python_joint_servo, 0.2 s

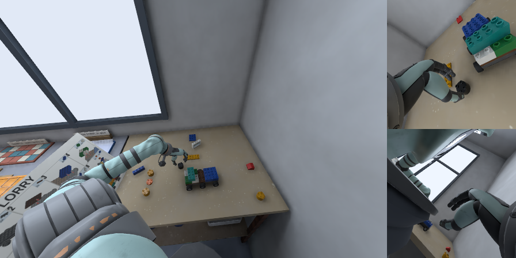R joints -33 33 -11 136 136 -58 -81, 197 -101 157, 29 82 -50, 17 47 87, 35, tips 13 16 104, 18 63 106, 4 64 105. L joints -11 55 7 110 81 -66 3, 372 418 46, 0 0 -100, -93 37 0, 41, tips 13 -12 105, 20 -66 106, 6 -66 105. Torso joints 283. Base. Head 40 35. Camera 102 58 623, 58 53 -63, 64 -77 -5
right.servo_j([-0.573, 0.573, -0.195, 2.370, 2.377, -1.013, -1.408])
right.gripper.move(0.035)
right.move_thumb(0.013, 0.016, 0.104)
right.move_index(0.018, 0.063, 0.106)
right.move_middle(0.004, 0.064, 0.105)
left.servo_j([-0.191, 0.954, 0.118, 1.926, 1.420, -1.145, 0.054])
left.gripper.move(0.041)
left.move_thumb(0.013, -0.012, 0.105)
left.move_index(0.020, -0.066, 0.106)
left.move_middle(0.006, -0.066, 0.105)
torso.move(0.283)
base.move(0.000, 0.000, 0.000)
head.move(0.698, 0.612)

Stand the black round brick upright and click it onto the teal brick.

right.move_thumb(0.013, 0.015, 0.104)
left.servo_j([-0.193, 0.941, 0.110, 1.912, 1.410, -1.131, 0.032])
left.move_index(0.020, -0.067, 0.106)
left.move_middle(0.005, -0.066, 0.105)
